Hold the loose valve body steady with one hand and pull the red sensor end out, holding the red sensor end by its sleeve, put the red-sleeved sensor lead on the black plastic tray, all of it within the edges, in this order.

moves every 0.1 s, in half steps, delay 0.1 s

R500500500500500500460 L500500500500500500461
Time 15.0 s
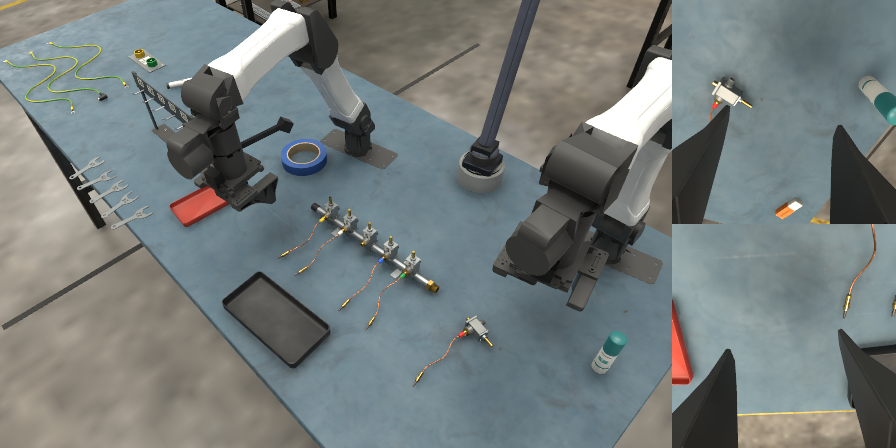C547 R452677436500600499580499440075 L574665374499600500580501440075

R514500491497502500460 L497504498502494501500
R539502474494506501460 L494510495504484501500
R565500453492510501473 L488518493509476502500
R585500436489512502500 L482526491509470502500
R597500427487512500500 L480530490510468503500
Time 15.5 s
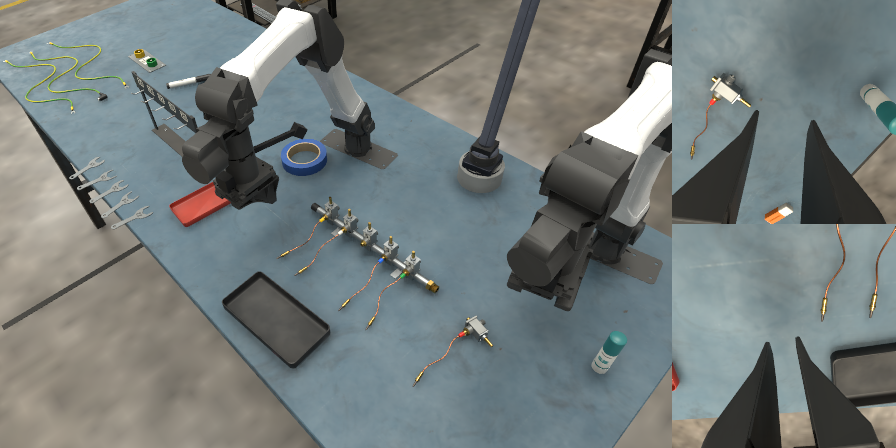C547 R461677430499600496578498437018 L573667373498600503586503449036

R602500427486512499500 L480532490510466503500
R605500426487512498500 L480532490512466501500
R604500428488512496500 L478532489512466501500
R605498426486512495500 L480532490512466501500
R604498428488512493500 L480534490512464501500
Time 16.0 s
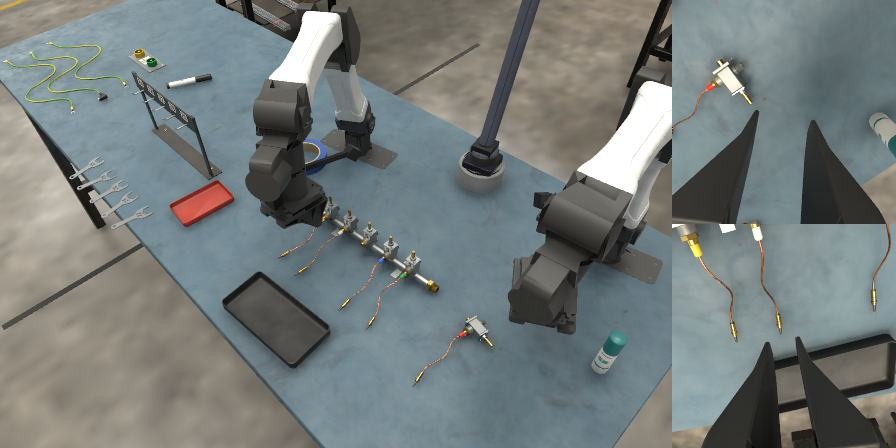C547 R485677413499599485571490431018 L568674371495599511596507474036

R605500429489512492500 L482534491512466501500
R607502427487512490500 L482534491513466500500
R608504426488512489500 L482532491513466500500
R606508425488510489500 L480532490511466498500
R606514425490510487500 L480532490511466498500
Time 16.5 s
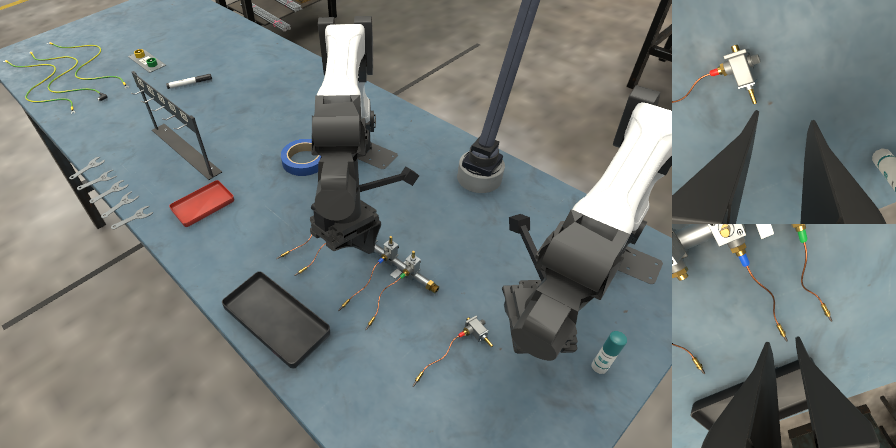C547 R509677396504597476564478426018 L564682368491598518600508502036

R605522426491510486500 L482534491513466500500
R604534428491510486500 L482534491514466498500
R599544431494510485500 L482534491514466498500
R588554439495510484500 L482532491514466498500
R577558447493510482500 L483530492514466498500
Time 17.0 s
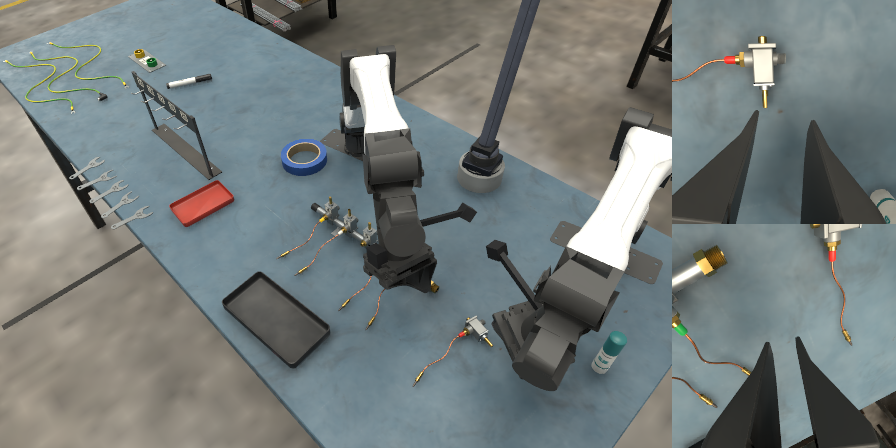C547 R533684379512594468555467423018 L560690366487596525595505530036

R560554460495508484500 L486524495511468498500
R546544469496506485500 L491518498511472498500
R529530482498504489500 L494510501508480499500
L497506500
R505506496
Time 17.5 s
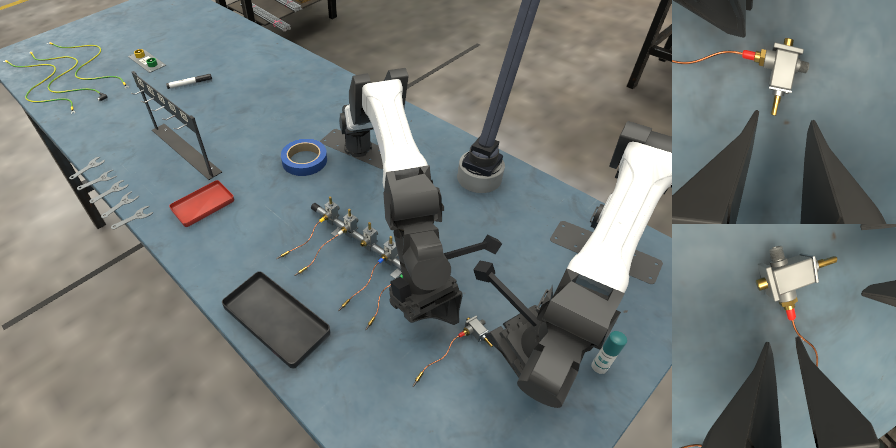C547 R544694372520591464546458422018 L558694365483594529587501549036

hold
hold
L494512505
R505502496 L486530512
R506504495 L481544516500500500500
